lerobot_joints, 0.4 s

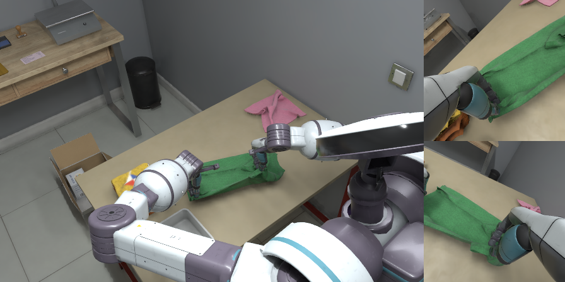R joints 45 49 -46 124 28 -96 75, 580 -230 124, -11 5 -99, 91 -40 -12, 0, tips 21 52 151, 31 67 154, 6 64 153. L joints 94 29 -109 92 59 -50 54, 700 13 51, -20 8 -98, -89 39 22, 0, tips 21 -50 154, 30 -69 156, 5 -64 155. Torso joints 538. Base. Camera -140 536 1307, 57 -42 -70, -63 -77 -5
{"right_j1.pos": 44.6, "right_j2.pos": 49.4, "right_j3.pos": -45.6, "right_j4.pos": 123.5, "right_j5.pos": 27.9, "right_j6.pos": -95.7, "right_j7.pos": 75.0, "right_grip.pos": 0, "right_thumb_x.pos": 21.1, "right_thumb_y.pos": 51.9, "right_thumb_z.pos": 151.3, "right_index_x.pos": 31.1, "right_index_y.pos": 67.3, "right_index_z.pos": 154.0, "right_middle_x.pos": 6.0, "right_middle_y.pos": 64.4, "right_middle_z.pos": 152.7, "left_j1.pos": 94.5, "left_j2.pos": 29.4, "left_j3.pos": -109.0, "left_j4.pos": 92.4, "left_j5.pos": 59.4, "left_j6.pos": -50.1, "left_j7.pos": 54.1, "left_grip.pos": 0, "left_thumb_x.pos": 21.4, "left_thumb_y.pos": -50.1, "left_thumb_z.pos": 154.2, "left_index_x.pos": 29.8, "left_index_y.pos": -68.9, "left_index_z.pos": 155.7, "left_middle_x.pos": 5.5, "left_middle_y.pos": -63.6, "left_middle_z.pos": 154.8, "t1.pos": 538.3, "forward.pos": 0.0, "left.pos": 0.0, "turn_left.pos": 0.0}

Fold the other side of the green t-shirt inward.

{"right_j1.pos": 44.9, "right_j2.pos": 49.3, "right_j3.pos": -45.4, "right_j4.pos": 122.7, "right_j5.pos": 28.5, "right_j6.pos": -95.5, "right_j7.pos": 74.6, "right_grip.pos": 0, "right_thumb_x.pos": 24.1, "right_thumb_y.pos": 72.0, "right_thumb_z.pos": 143.1, "right_index_x.pos": 29.3, "right_index_y.pos": 51.4, "right_index_z.pos": 147.1, "right_middle_x.pos": 6.3, "right_middle_y.pos": 59.8, "right_middle_z.pos": 150.5, "left_j1.pos": 94.6, "left_j2.pos": 28.9, "left_j3.pos": -109.0, "left_j4.pos": 91.6, "left_j5.pos": 60.8, "left_j6.pos": -50.5, "left_j7.pos": 53.0, "left_grip.pos": 0, "left_thumb_x.pos": 24.5, "left_thumb_y.pos": -80.6, "left_thumb_z.pos": 141.5, "left_index_x.pos": 28.8, "left_index_y.pos": -48.0, "left_index_z.pos": 146.7, "left_middle_x.pos": 6.5, "left_middle_y.pos": -54.3, "left_middle_z.pos": 150.2, "t1.pos": 538.2, "forward.pos": 0.0, "left.pos": 0.0, "turn_left.pos": 0.0}
